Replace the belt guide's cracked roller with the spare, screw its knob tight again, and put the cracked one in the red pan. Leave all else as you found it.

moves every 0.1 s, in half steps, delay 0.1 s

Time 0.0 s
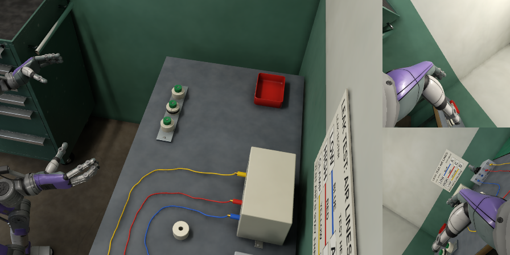C550 R419734416555487583583494444096t515488623i521606624m504606625r487607622e312751348 L374739514597490476478514404096t515512623i521394624m504394625r487393622e259716501

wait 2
Li501500500r500511501
Li502500500m501500500r500542494
Li502500500m502500500r502563467
Lr503550448
Lr503523456
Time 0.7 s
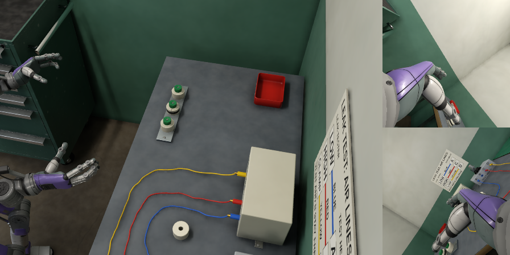C550 R419734416554487583583494444096t515488623i521606624m504606625r487607622e312751348 L374739514597490476478514404096t515512623i523395624m505394625r488438613e259716501

Lr501504479
Lr500501493
Lr500499496
hold
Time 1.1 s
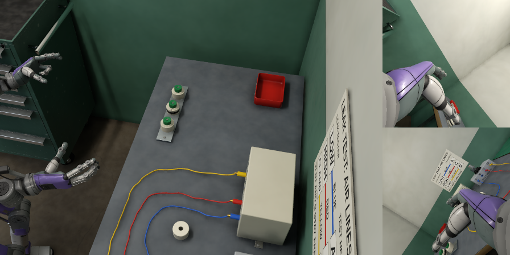C550 R419734416554487583583494444096t515488623i521606624m504606625r487607622e312751348 L374739514597490476478514404096t515512623i523394624m506394625r490461569e259716501

Ri501500500r500489501
Ri502500500m501500500r500458494
Ri502500500m502500500r502437467
Rm502500500r503450448
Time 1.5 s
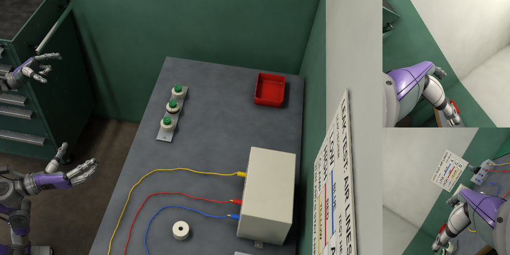C550 R419734416554487583583494444096t515488623i522605624m504606625r487590622e312751348 L374739514597490476478514404096t515512623i523394624m506394625r490460566e259716501

Rr502478458
Rr501496480
Rr500499493
Rr500500495
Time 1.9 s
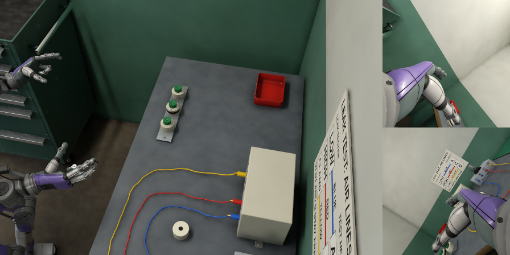C550 R419734416554487583583494444096t515488623i523606624m506606625r490540572e312751348 L374739514597490476478514404096t515512623i523394624m506394625r490460566e259716501

Rr500501496 B504501499
B514502498
B527505496
B540507494
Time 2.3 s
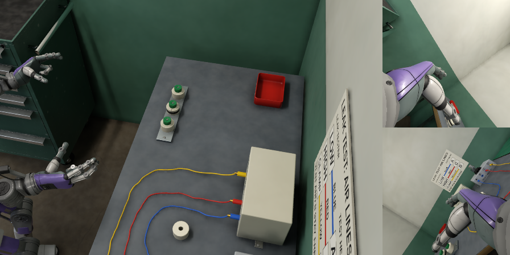C550 R420733416555487583583493444096t515488623i523606624m506606625r490540566e314751349 L376739514597489476478515404096t515512623i523394624m506394625r490460566e261716501

B550508493
B557509492
B562510491
B562511490
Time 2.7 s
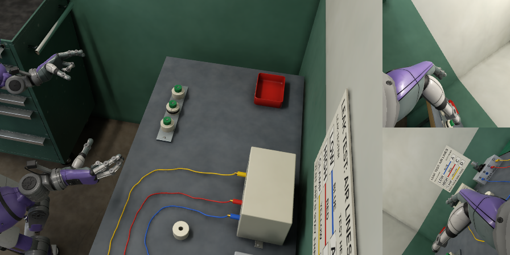C550 R440734420556487582582493443096t515488623i523606624m506606625r490540566e332751355 L398739519596490474476515404096t515512623i523394624m506394625r490460566e283716508

B560510491
B552509492
B543507494
B532506495
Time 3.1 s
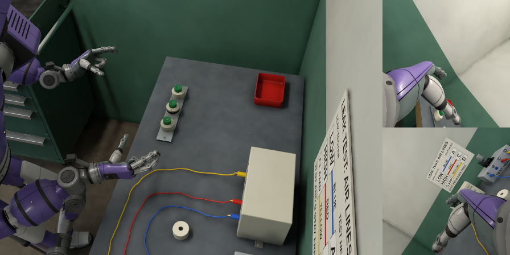C550 R466734424559487580580494440096t515488623i523606624m506606625r490540566e355751362 L426739524595490472473514405096t515512623i523394624m506394625r490460566e310716517

B519503497
hold
hold
hold
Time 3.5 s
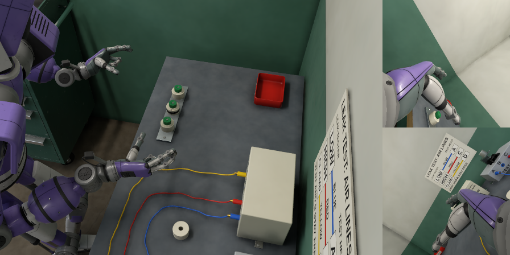C550 R475734425559487579579494440096t515488623i523606624m506606625r490540566e364751364 L437739526595490471472514405096t515512623i523394624m506394625r490460566e320716520

hold
hold
hold
hold
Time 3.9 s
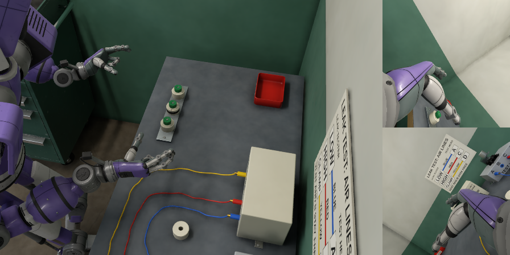C550 R474734425559487579579494440096t515488623i523606624m506606625r490540566e364751364 L436739525595490471472514405096t515512623i523394624m506394625r490460566e320716519

Rt500501500i500497501m500499500 L506500496517498496500t500499500i500503501m500501500
R501500503499498502500t500506501i500490501m500493500 L514502490536494490500t500494501i500510501m500507500
R503502503497496503500t500512501i500486501m500488500 L522504487553492486500t500489501i500514501m500512500
R503500503497496503500t500514501i501488500m500488500 L525504484564492484500t500485501i501512500m500512500
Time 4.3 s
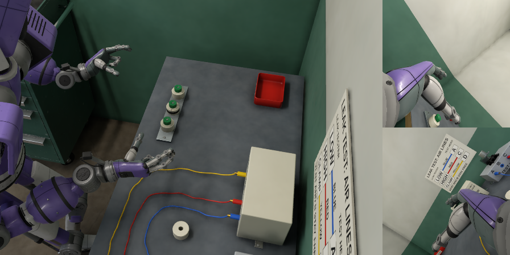C550 R474734425559487580580494440096t515489623i523601625m506604625r490540566e364751363 L437739524595490471475528407096t515510623i523399625m506396625r490460566e322720519

R502500505497494503500t500511500i501489500m500488500 L531504482578490481500t500487500i501511500m500512500
R502500507495492502500t500510500i500496500m500488500 L534504479590490479500t500488500i500511500m500512500
R503500508494492504500t500505500i500496500m500495500 L536504478593490480500t500487500i500511500m500512500
R505502508493490506500t500505500i500497500m500496500 L536504478597492481500t500488500i500509500m500512500
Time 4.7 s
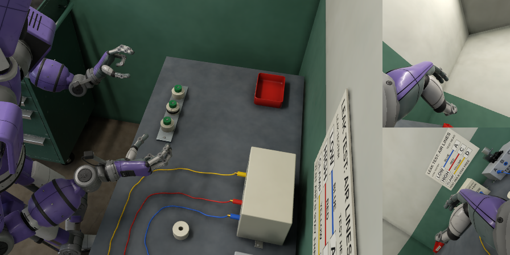C550 R474734427556491583583494444067t515505624i524586626m506588625r490540566e369750358 L444740521596493474488576436065t515493624i524415626m506412625r490460566e332730518

R506502511492488505500t500512500i500494500m500496500r500500499 L534504479596492483500t500496500i500505500m500505500
R506502513489488506500t500501500i500499500m500498500r500500499 L531504480598494484500t500498500i500503500m500505500e544492542
R504502512491488507500t500509499i500495499m500495499 L531504482597496488500t500498500i500503500e537478548
R505504510491488507500t500496500i500501500m500501500r500500501 L531504482596498490500t501485498i499508499m500508498r500500498
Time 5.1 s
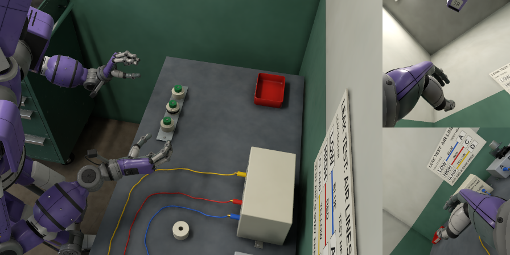C550 R475735429549498587587494451053t515514624i524582626m506583625r490540566e378748348 L451741516597499477502600503046t515484624i524424626m506422625r490460566e343732525

R506504511490488505500m500501500 L531504482598498490500t500499500i500501500m500501500r499500500
R506504511490488505500 L529504481598500490500t500502500i500498500
R506504511489488506500 L528502483597504492500r500500501
R505504510489488506500 L527502485598506495500i500498500
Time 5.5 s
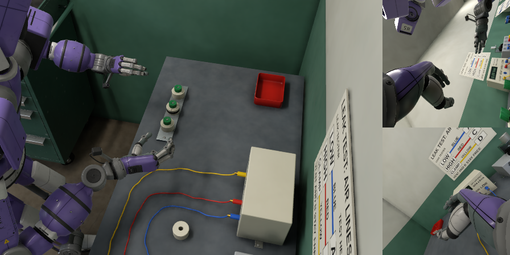C550 R476736432541506591591495459057t515511624i524583626m506583625r490540566e388743341 L458742512598507481508572569038t515479624i524427625m506426625r490460566e348725534

R506504511490488505500 L527504485597506499500
R506504513490486505500 L525502484597508499500
R506504513490486505500 L525502486598512501500
R505506510490488505500 L521504489591514503500
